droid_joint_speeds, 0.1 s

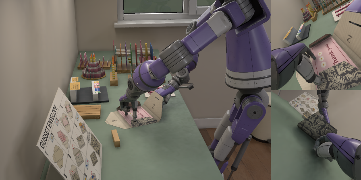R joints 55 37 -109 93 -50 -30 109, 343 -17 -11, 24 25 -94, 65 68 34, 0, tips 33 78 94, 29 107 122, 5 40 64, -10 38 59. L joints 69 43 -100 82 65 -20 2, 452 144 22, -1 2 -100, -67 74 2, 43, tips 15 -6 124, 15 -86 125, 6 -44 74, -10 -40 66. Torso joints 520. Base. Camera 104 1533 730, 21 -90 -37, -97 -22 -1

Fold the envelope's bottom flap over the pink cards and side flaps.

[0.11, -0.01, -0.07, 0.06, 0.22, 0.00, -0.13, 1.00, 0.000, 0.000, 0.000, 0.001, 0.013, -0.004, 0.000, 0.000, 0.000, 0.000, 0.000, 0.000, 0.00, 0.00, 0.00, 0.00, 0.00, 0.00, 0.00, 0.49, 0.000, 0.000, 0.000, -0.002, -0.016, 0.003, 0.000, 0.000, 0.000, 0.000, 0.000, 0.000, 0.000, 0.000, 0.000, 0.00]
